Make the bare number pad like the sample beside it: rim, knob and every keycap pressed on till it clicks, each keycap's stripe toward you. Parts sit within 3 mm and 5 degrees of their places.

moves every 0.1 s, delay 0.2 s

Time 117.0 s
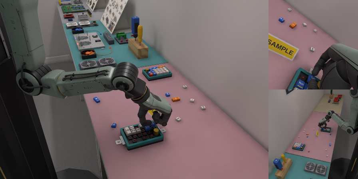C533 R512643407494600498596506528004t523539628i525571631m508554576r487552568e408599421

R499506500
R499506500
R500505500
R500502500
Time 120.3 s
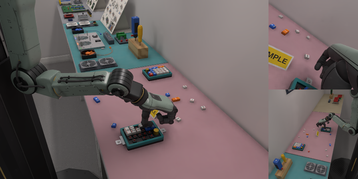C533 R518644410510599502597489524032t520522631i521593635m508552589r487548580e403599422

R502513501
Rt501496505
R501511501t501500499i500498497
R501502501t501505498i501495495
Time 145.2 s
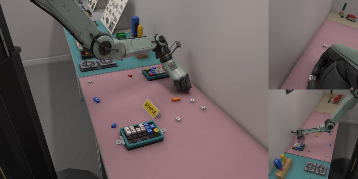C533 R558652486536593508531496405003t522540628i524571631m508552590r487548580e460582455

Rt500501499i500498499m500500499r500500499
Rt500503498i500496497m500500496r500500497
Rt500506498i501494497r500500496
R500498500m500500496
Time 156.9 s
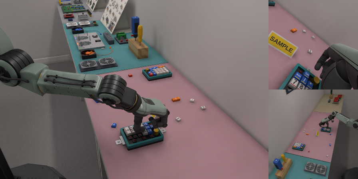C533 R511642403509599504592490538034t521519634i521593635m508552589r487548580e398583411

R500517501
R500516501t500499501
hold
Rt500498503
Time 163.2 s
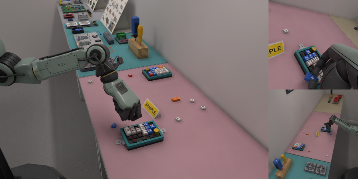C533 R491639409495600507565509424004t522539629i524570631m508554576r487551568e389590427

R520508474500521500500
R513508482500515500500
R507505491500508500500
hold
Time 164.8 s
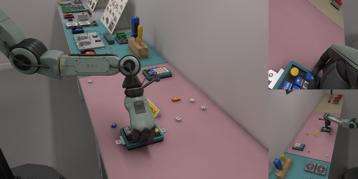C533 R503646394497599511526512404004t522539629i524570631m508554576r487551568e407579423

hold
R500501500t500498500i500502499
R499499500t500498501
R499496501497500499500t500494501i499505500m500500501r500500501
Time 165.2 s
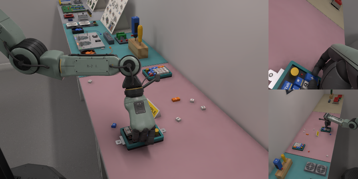C533 R503646394497599511526512404005t522538628i524571631m508554576r487551568e407579423

R500492502493500498500t500490502i498509500m500499506r500498505
R500491502489500497500t500489501i498512500m500500507r500499506
R500493501487500497500t500489501i499512500m500500507r500499506
R501495500489500497500t498490505i498511503m500500507r500499507
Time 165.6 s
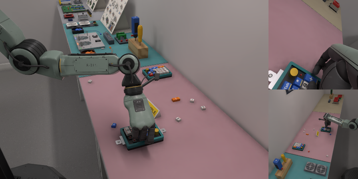C533 R503644394499600504526504404016t522531630i523578631m508554579r487550570e405581426

R501496499493500498500t497493505i498509505m500499506
Rt499497503m500499505r500499504
R500499499499500500500
Rt500500499
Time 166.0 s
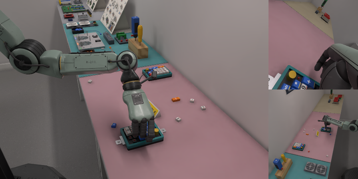C533 R503642394503599490526490404034t520520634i521592634m508553588r487549578e403582428

Rr500500501
R501500499t501500500
R504500493t501500500
R506500487
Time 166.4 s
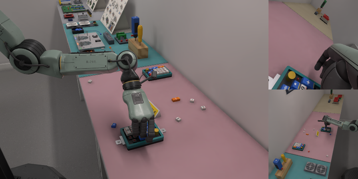C533 R503641394503599490526490404034t520519633i521593636m508553589r487549579e404582428

R506502487
R504503491
R501504496
R500505499
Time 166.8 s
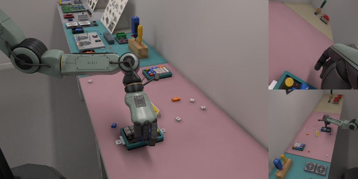C533 R505642389503599490526490404034t521520634i521593636m508553589r487549580e406580426

R500511500
R500516500
R499516499t501499502
Rt502498503
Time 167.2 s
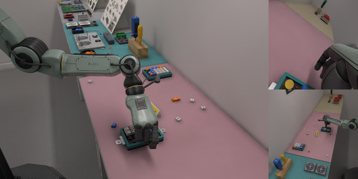C533 R506644389503599490526490404033t519521632i521593636m508553589r487549580e407579426

Rt502497504
Rt503496505
R498512497t504500499i501498497
R498502498t504505498i502495495
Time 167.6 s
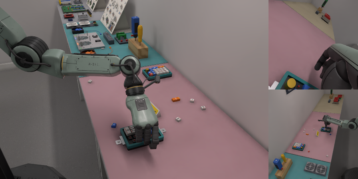C533 R506644389503600491527491404032t518522631i521593636m508553589r487549580e407579426

R497492499498501500500t503509498i502492496
R492485506499504499500t501511499i501491498
R481486515500508500500t500501500i500500499
R469493524501512501500t500499499i500499499m500500498r500500498
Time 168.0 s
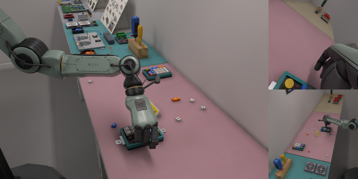C533 R505642388503600491525490404023t522527629i523587631m508553589r487549580e405581426

R463499531502516501500t500494500i500497500m500499500r500499500
R458506535502518501500t500499499m500500501r500499500
R456510536503519501500t500504500i500495500m500500501r500500501
R459512533503518501500
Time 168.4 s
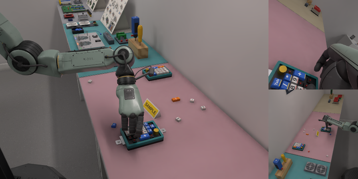C533 R491639400501600492505492400022t522527629i523583630m508552589r487548579e397586432

R465513528502515501500
R474511521502511501500t500503500
R483509513502507501500t500499499i500498499
R492506506501504501500t500498500i500499500
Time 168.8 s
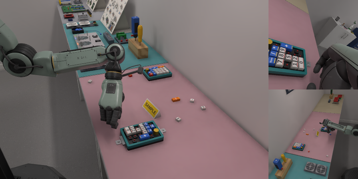C533 R475644414500600495481495402016t522531629i523580630m508553589r487548580e391589435

Rt500501500i500500501
Rt500502500i500499500r500500499
Rt500501500i500501500r499500500
Rt500503500i500499500r499500500
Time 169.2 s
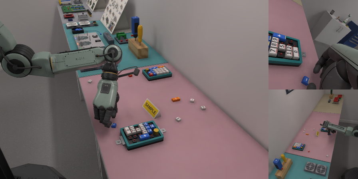C533 R472646416500600496476496403015t522531629i523579631m508553589r487548580e390589436

R502503500t500505500i500496500r500500501
R504507499500501500500
R504510499r501500500
R503511499t500499499i500499499
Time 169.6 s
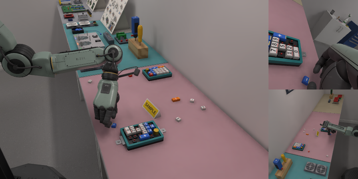C533 R472647416499600497476496403010t522535629i523577631m508553589r486548580e391589436

R501508499t500501499i500497499m500500497r500500497
R500504500t500500501i500499500m500500501r499500500
Rt500499500m500500501r500500501
Rt500502499i500498499m500500499r500500499
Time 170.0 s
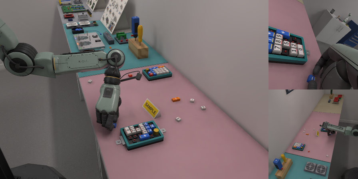C533 R473651416499600497475496403007t522537628i524574630m508553588r487548579e392588436

Rt500501500i500501500m500500501r500500501
Rm500500501
Ri500499501r500500501
Rt500503501i500496501
Rt500504500
Rt500505500i501495500
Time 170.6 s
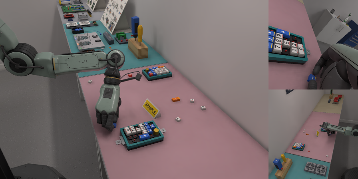C533 R473652416499600497475496403006t522538629i524574631m508552590r486548580e392588436

Rt500499499i500499499
Rt500501499i500497498m500500499r500500499
R500501500t501504497i501495497m500499496r500500496
Rt501506497i501494497
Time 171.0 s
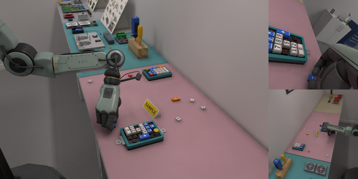C533 R473651416499600496475496403003t522540629i524571631m508552590r486548580e392588436

R500499500m500500496r500500496
R500495500m500500496r500500497
R500490500m500500496r500500497
R500482500m500500496r500501497
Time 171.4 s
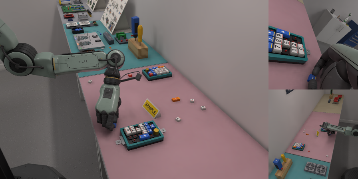C533 R473651416499600497475496403003t522539629i524571631m508552585r486548575e392588436

R500475500m500500496r500501497
R500475500
R500479500m500500496r500501497
R500488500
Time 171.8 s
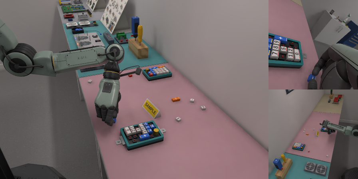C533 R473642416500600497475497403003t522539629i524571631m508552580r486549571e392588436

hold
Rm500502498r500501498
hold
B501500500
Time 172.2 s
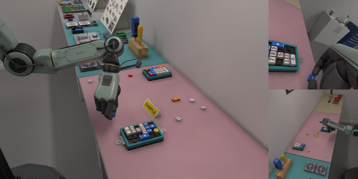C533 R473638416499600497475496403003t522539629i524571631m508553576r486551568e392588436

B509500500
B522500500
B534500500
B539500500
B535500500
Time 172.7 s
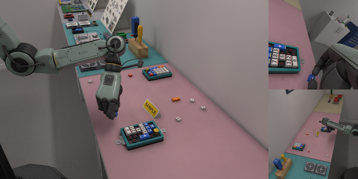C533 R478637415500600496475497403004t522539629i524571631m508554576r486551568e401588435

B523500500
hold
hold
R496497500
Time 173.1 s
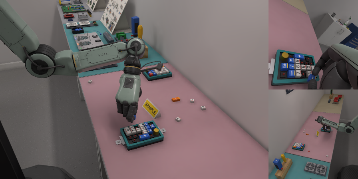C533 R494639413499600497475496403004t522539629i524571631m508554576r486551567e412588433

hold
hold
hold
hold
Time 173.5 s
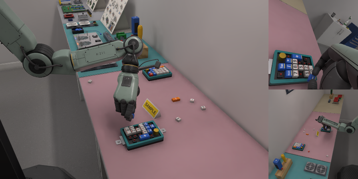C533 R492638413499600496475496403004t522539629i524571631m508554576r486551567e411588433

hold
hold
hold
R507503494501495500500
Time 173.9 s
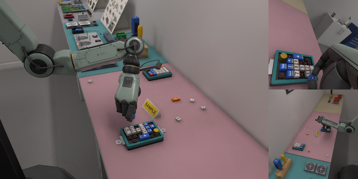C533 R492638413499600496475496403004t522539629i524571631m508554576r486551567e411588433

R514505486503488500500
R522503478506480499500
R529501472507475499500
R529504472507476500500
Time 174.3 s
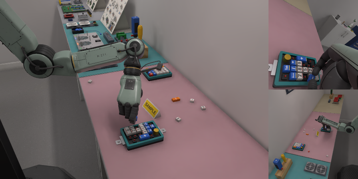C533 R496639409499600500488500401004t522539629i524571631m508554576r486551567e411589430

R525508476506479500500
R519509483504484499500
R512507489502490499500
R506503495501495499500
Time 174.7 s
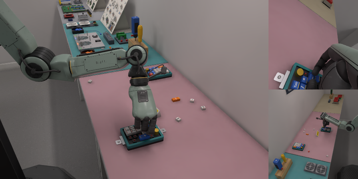C533 R508642398497599509521510403004t522539629i524571631m508554576r486551567e413588424

hold
R500500500
hold
hold
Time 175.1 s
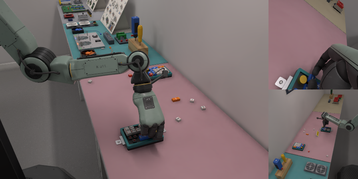C533 R510643396497599511528511405004t522539629i524571631m508554576r486551567e413587423

R499501501
R499502502
R499504501
R500506500
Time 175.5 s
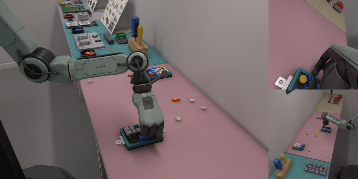C533 R510644397497599511528511405004t522539629i524571631m508554576r486551567e413588423

R500506500
R500504500
hold
hold
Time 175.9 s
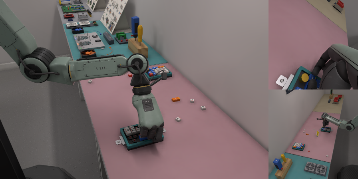C533 R510646397497599511528511405004t522539628i524571631m508554576r486551567e413588423

Rt500503499i500497499
R500502500t499500500i500499500
Rt500499500i500501500
R500501500
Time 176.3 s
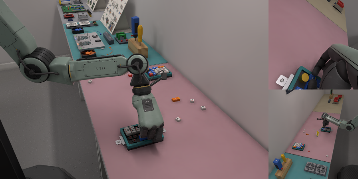C533 R510646397497599511528511405004t522539628i524571631m508554576r486551567e413588423

R500500500t500498501i500502500
R500499500t500497501i500502500
R499496501496500499500t500493502i499505500m500500501r500500501
R499493501493500498500t501489502i499509500m500499506r500498506
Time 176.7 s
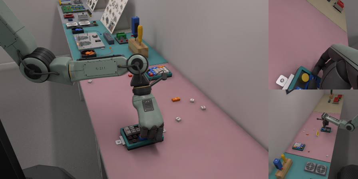C533 R510646397497599511528511405006t522538628i524572631m508554576r486551567e413588423

R500491501490500497500t500489501i498511500m500498509r500497508
R501492500488500497500t500490500i499512499m500498509r500497508
R501495500490500497500t498491504i498511502m500500507r500499506
R501497499493500498500i498509505m500501505r500500504
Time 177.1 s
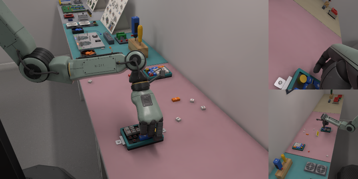C533 R510642396501600496528496404023t522526630i522584631m508552584r486548575e410589426

hold
hold
Rt499500500m500500501r500500501
hold
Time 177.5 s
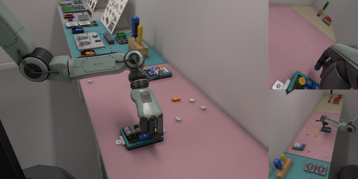C533 R510642396503599490528490404034t520519634i521593636m508553589r486548579e410589427

R501500499t501500500
R504500492t501500500
R506500486
R505502487
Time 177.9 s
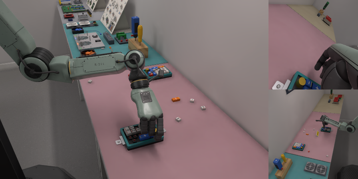C533 R511642395503599490528490404034t521520634i521593636m508553589r486548580e411589427

R504503492
R502503496499501499500
R501505499
R500512500
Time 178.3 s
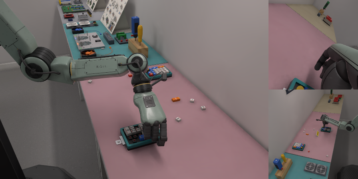C533 R513643390503599490527490404034t521520634i521593636m508553589r486548580e412588425

R499517500
R499517499t502498502
Rt502496503
R499514497499500501500t503495504
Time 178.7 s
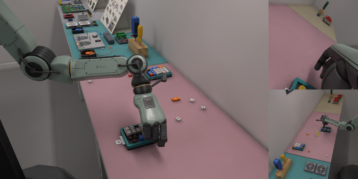C533 R513644391504599491527490404031t519523631i521593636m508553589r486548580e413587425

Rt503495505
R498512498t504500499i501498497
R498503499t503504498i501495495
R500492500t503508498i502492496
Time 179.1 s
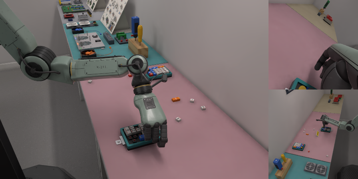C533 R513644391503600492527491404032t520521631i521593635m508553589r486548580e413587425

R507485507499498500500t501511499i502490498
R513486517500495500500t500500501i500501500
R520493528501492500500t500500499i500499499m500500498r500501498
R527499536501490501500t500494499i500497499m499500500r500501500
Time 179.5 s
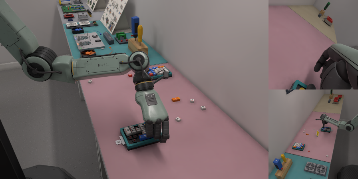C533 R516640394503600491531491405019t522530629i523583631m508553589r486548580e414587426

R532505540502490501500t500500499m500500501
R533509541503489501500t500504500i500495500m500500501r500500501
R529511538503490501500t500504500i500498500
R523511532502492500500t500504500
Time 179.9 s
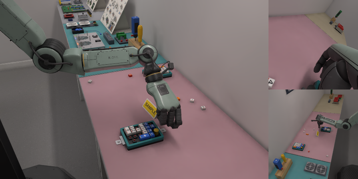C533 R529642411502600494545494411020t522527629i523581630m508553590r486549579e424580432

R517510523502494500500t500503500
R512508515502496500500t500500499i500498500
R506505507501497499500t500502499i500496499m500500497r500500498
Rt500501500i500500501m500500501r500499500
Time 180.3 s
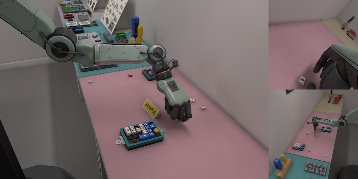C533 R537646422501600497554496416015t522532629i523580630m508553589r486549580e433573436

Ri500499500m500500501
R500499500i500502501r500500501
Rt500501500i500498500
R502504501t500504500i501496500
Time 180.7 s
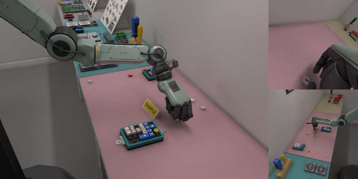C533 R538646423502600497555496416013t522533629i523578631m508553590r486548579e433573436

R504507502t500505500i500496500
R504509502t500502499i500498499m500500499
R502510502t500499500i500499500m499500500
R501508501t500501500m499500500
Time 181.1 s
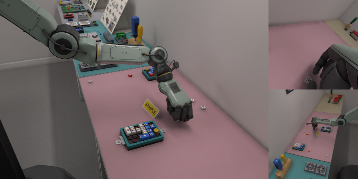C533 R539649423502600497555496416008t522537628i524575631m508553590r486549579e435570436

R500505500t500499500i500498500m500500499
Ri499500500m501500500
Rt499500500i500499500
Rt500502501i500501500m500500501
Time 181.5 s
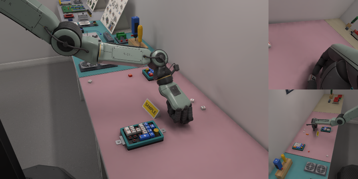C533 R539652424502600497555496416008t522536628i524574631m508553589r486549579e437569437

hold
Rt500501500i500498500
Rt500504500i500495500
Rt500504500
Rt500504500i501495500
